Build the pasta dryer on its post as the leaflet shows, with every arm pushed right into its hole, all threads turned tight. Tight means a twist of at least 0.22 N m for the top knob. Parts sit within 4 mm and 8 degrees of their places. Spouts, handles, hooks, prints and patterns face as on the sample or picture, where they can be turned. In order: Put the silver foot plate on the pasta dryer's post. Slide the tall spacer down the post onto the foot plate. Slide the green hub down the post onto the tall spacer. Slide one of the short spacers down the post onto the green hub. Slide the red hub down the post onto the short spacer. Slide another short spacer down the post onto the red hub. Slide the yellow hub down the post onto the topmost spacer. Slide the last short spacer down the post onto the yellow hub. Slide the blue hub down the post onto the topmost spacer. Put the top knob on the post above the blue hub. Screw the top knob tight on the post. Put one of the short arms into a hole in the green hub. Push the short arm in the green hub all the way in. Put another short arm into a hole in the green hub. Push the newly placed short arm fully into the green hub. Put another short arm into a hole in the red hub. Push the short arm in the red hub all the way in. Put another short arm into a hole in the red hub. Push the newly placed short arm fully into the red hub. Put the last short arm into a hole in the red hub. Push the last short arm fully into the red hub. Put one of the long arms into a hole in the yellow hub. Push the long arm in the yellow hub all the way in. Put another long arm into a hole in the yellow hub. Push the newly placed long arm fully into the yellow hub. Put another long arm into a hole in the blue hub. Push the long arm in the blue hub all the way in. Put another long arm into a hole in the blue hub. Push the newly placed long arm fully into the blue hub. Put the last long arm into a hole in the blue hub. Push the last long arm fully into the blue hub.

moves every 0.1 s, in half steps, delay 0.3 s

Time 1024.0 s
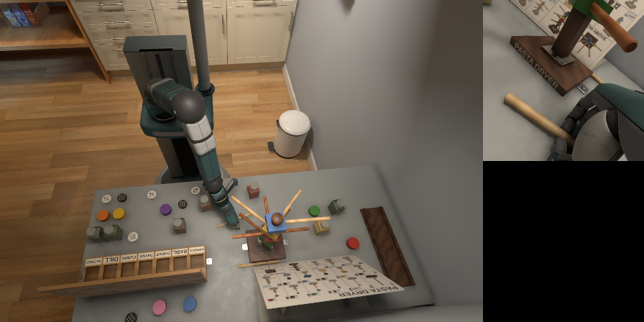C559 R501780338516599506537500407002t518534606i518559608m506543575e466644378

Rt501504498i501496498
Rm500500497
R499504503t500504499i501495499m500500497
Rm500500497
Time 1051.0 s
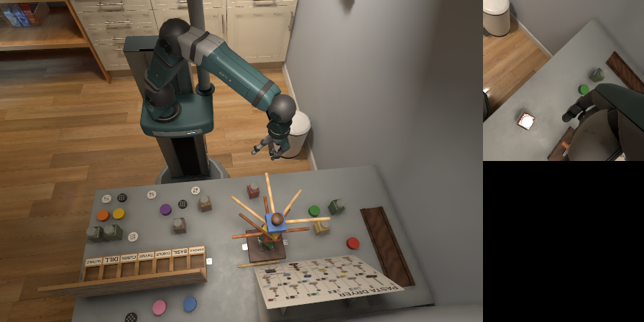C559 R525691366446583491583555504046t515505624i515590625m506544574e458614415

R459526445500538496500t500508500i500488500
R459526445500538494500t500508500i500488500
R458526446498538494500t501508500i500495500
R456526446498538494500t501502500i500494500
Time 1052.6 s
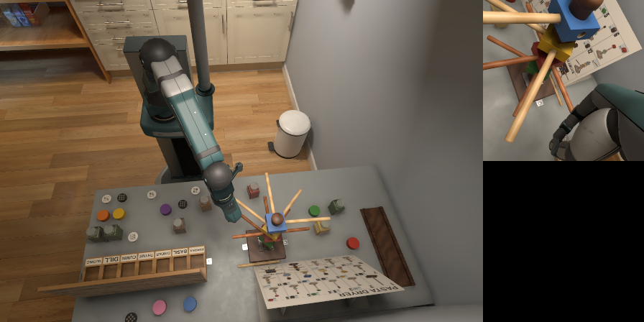C559 R493714324478591534548541422000t516539622i517553623m506543571e448618398

R499584447480526482500i500501500m500500501
R508592450478524481500
R515596451475520480500
R519598454474520478500
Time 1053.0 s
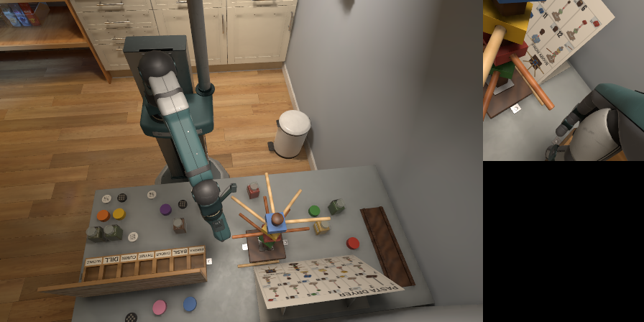C559 R489727312494595530531530410007t515531624i515563626m506543574e447622390

R521598453474518476500
R521598453475518475500
R520594456476516477500
R517584461479514478500
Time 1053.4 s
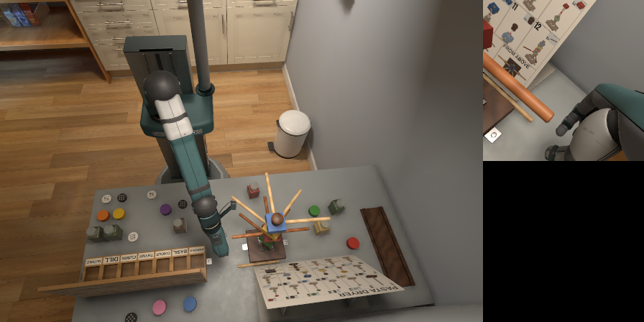C559 R492746301512598514519512403008t515530624i515563626m506544574e450631381

R513566472483510483500
R509546479489506487500
R505524490
hold
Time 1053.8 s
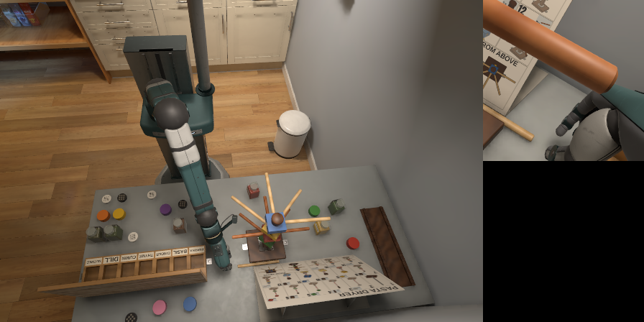C559 R497765292528596497508494400008t515530624i515563626m506544574e455646370

hold
hold
R515506501498496501500
R530512501498494501500
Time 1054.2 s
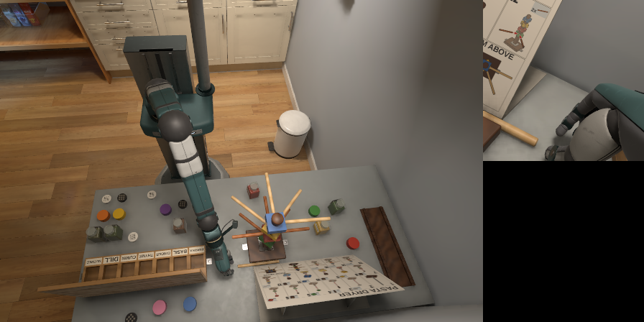C559 R498771289533594491505489401008t515530624i515563626m506544574e456653367

R536516503498492501500
R531514503498494501500
R525514503498494501500
R519514504
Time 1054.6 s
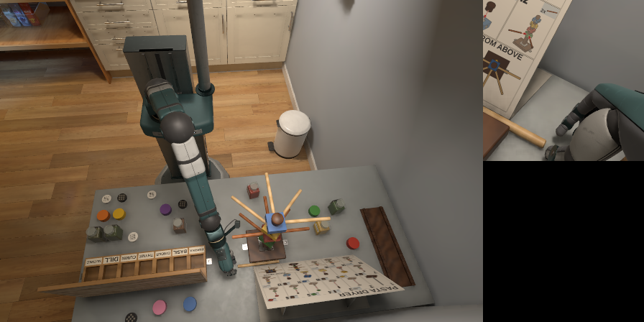C559 R502772289533594491507488401008t515530624i515563626m506544574e457654367

R511510502500498500500
hold
hold
Rt501498501
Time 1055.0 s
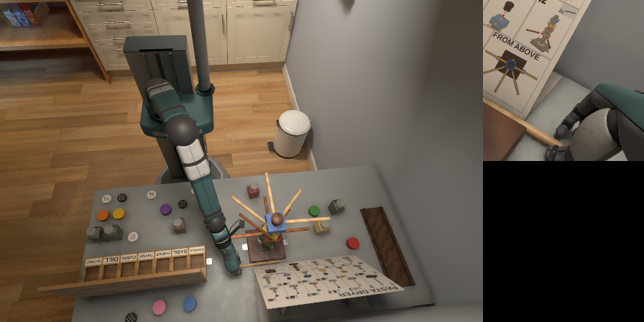C559 R506775290533594492511487401007t514531624i515563626m506544574e460658367

hold
hold
Rt501498501
Rt501504501i501494500
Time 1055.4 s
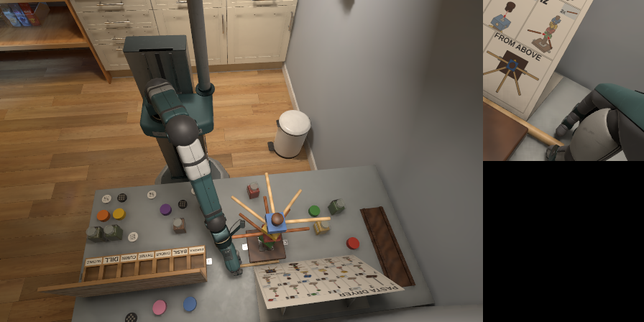C559 R507775290533594492511488401007t514532624i515563626m506544574e460658367

Rt500504500
Rt500505500i500494500
Rt500506500i501494500
Ri500497500
Rt500504498i501495498
Rt500506497i501492497m500500497
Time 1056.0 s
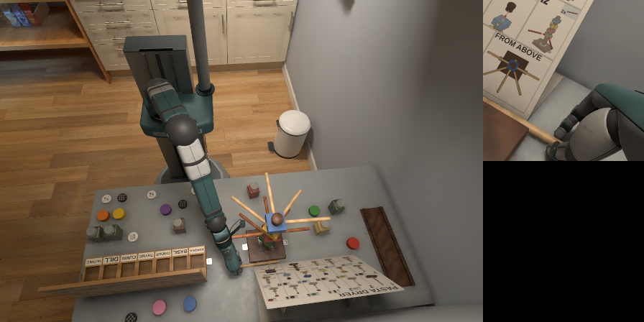C559 R507775290533594492511488401001t516535625i516558626m506544574e461658367

hold
Rt500509498i501492498m500500497
Rm500500497
hold
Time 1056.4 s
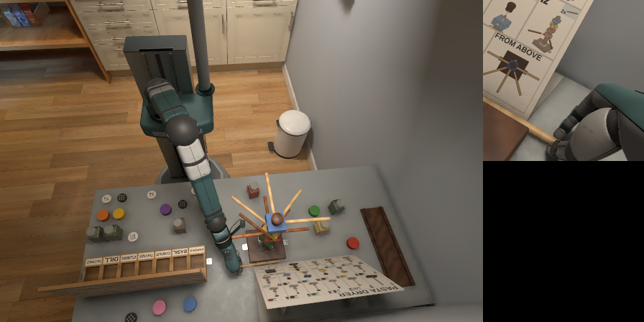C559 R507775290533594492511488401000t516536624i516556626m506544573e461658367

Rm500500497
hold
R496506500m500500497
R487506499499500503500
R476506499
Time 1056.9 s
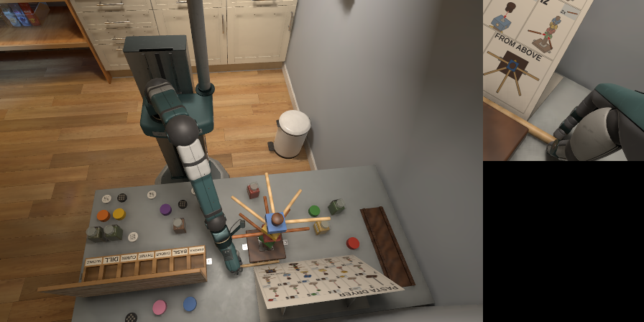C559 R507775290533594492511487401000t516536625i516556626m506544569e461658367

R469506497497500503500
R467506498497500503500
R465506498498500505500
R464506497
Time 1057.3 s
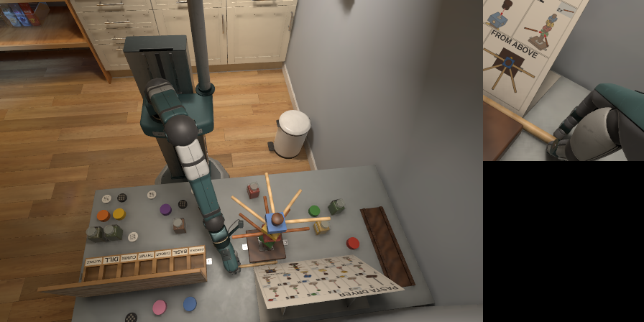C559 R504775289532594491511486402000t516537625i516556626m506544566e460657367

R464506497498502505500
R465506498
R463506499498502505500
R463506499498500505500
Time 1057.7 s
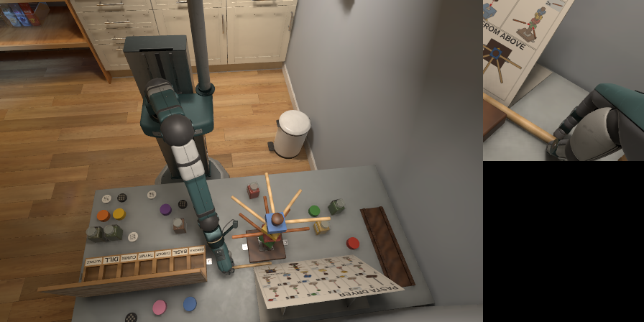C559 R498775289529595488511484402000t516537625i516556626m506544566e457656366

R464506497498500505500
R464506497498502505500t498507498i501491497
R467506498
R471506498499502503500
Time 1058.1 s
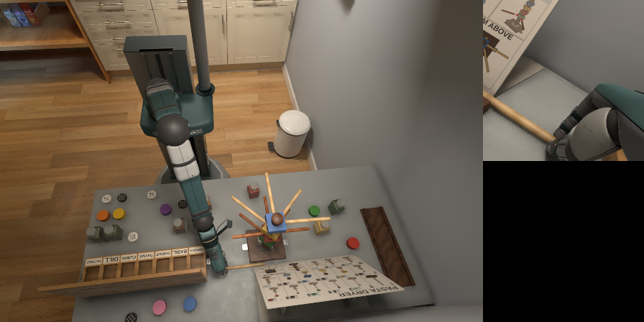C559 R492775288526595486511482402000t516537625i516556626m506544566e454655365

R480506499499500503500
hold
hold
hold
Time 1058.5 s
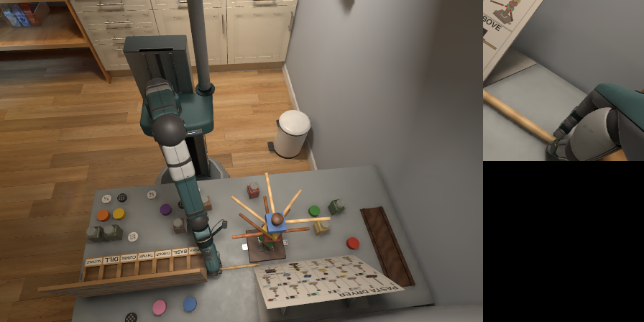C559 R486775288524596484511481402000t516537625i516556626m506544566e452654365

R500500500500500500500
hold
hold
hold
R500500500
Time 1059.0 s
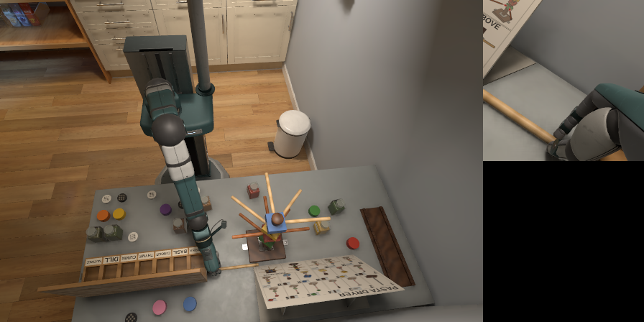C559 R486775288524596484511481402000t515537625i516556626m506544566e452654365

hold
hold
hold
Rt500507498
